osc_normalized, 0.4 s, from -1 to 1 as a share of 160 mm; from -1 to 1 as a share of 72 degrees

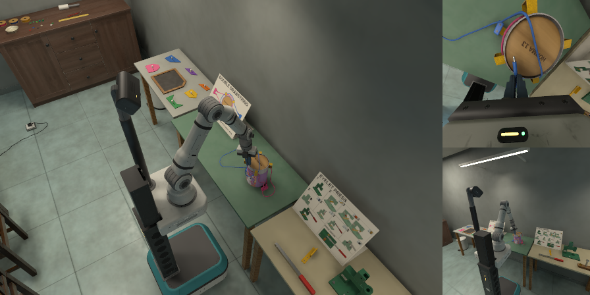R 503 2 214, 3 -20 -98, 63 -76 18, 3. Base. Camera -224 -936 1718, 33 57 -76, 86 -52 -2

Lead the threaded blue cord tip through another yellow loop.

[-0.214, 0.011, -0.114, -0.200, -0.154, 0.048, 0.99, 0.000, 0.000, 0.000]
